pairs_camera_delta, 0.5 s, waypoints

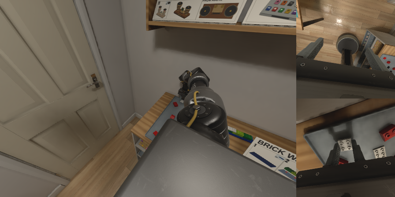R 338 21 973, 0 75 66, 79 41 -46, 31. L -543 106 195, 0 75 66, 58 -54 61, 110. Base. Head -54 41. Camera 692, 0 -75 -66

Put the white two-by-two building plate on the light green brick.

R: position x=+21 y=+2 z=-51 rotation rx=+0.3 ry=-12.7 rz=-11.0 grip=-31 | L: position x=+0 y=+0 z=-1 | base forward=+0 left=+0 turn_left=+0.0 | head pan=+0.1 tilt=+0.0
